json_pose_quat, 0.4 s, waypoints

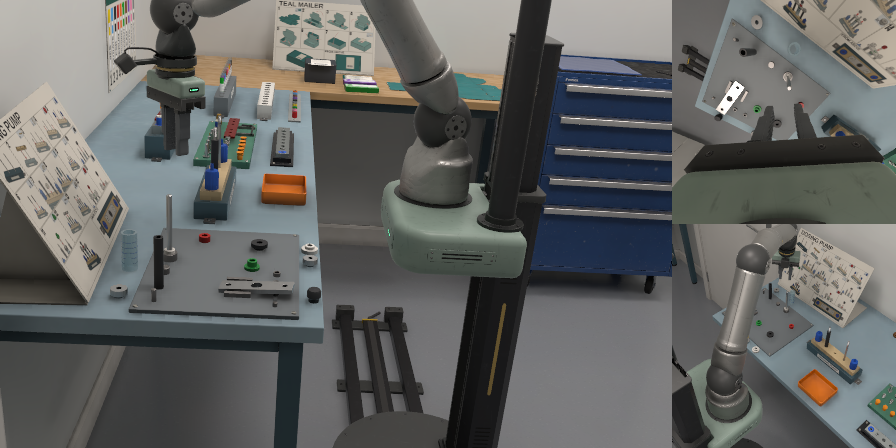R 541 249 216, -1 0 -100, 64 -77 0, 29. Base. Camera 348 1527 598, -7 -93 -37, -100 4 7
{"arm": {"position": [0.541, 0.249, 0.216], "rotation": [0.001, -0.941, -0.340, 0.002], "gripper": 0.029}, "base": [0.000, 0.000, 0.000]}

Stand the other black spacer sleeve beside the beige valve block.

{"arm": {"position": [0.551, 0.339, 0.180], "gripper": 0.031}}
